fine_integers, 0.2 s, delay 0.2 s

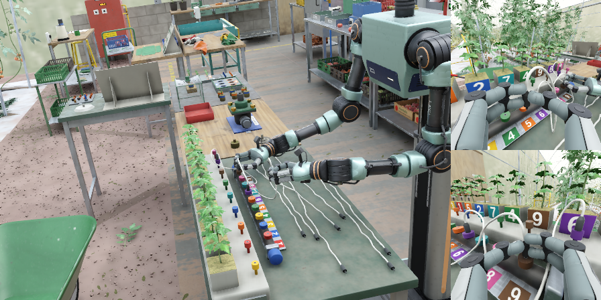R 647 -152 77, 87 49 -5, 49 -87 7, 2, tips 0 -11 130, 12 6 131, -12 10 132. L 575 120 167, 81 -57 -13, -58 -82 0, 2, tips 0 11 130, 12 -7 131, -12 -9 131. Base. Camera 853 1436 843, -9 -91 -40, -98 15 -12
64738,-15233,7669,-19974,-5979,-19251,166,0,-1090,13014,1152,586,13145,-1151,988,13163,57547,12004,16670,20051,-6412,17563,207,0,1098,12951,1152,-716,13058,-1151,-923,13109,0,0,0

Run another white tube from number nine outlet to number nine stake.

64296,-15636,5471,-20339,-6047,-18960,0,0,1294,11007,1152,-1319,11720,-1152,-1223,11660,57630,11958,16624,20077,-6421,17542,0,0,-620,11730,1151,599,12227,-1152,675,12189,2,1,-3
